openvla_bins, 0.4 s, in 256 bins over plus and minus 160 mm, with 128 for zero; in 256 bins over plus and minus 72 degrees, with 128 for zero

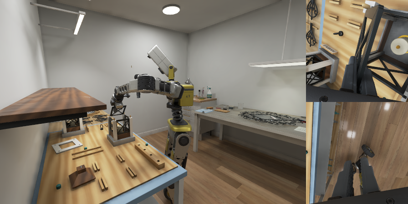R -155 -55 1493, 1 99 17, 51 -15 85, 14. L -290 64 1061, -34 67 66, 43 74 -52, 4. Base. Camera 486, -1 -99 -17

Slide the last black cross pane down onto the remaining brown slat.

128 128 128 128 128 128 33 125 127 133 117 129 121 0 128 128 128
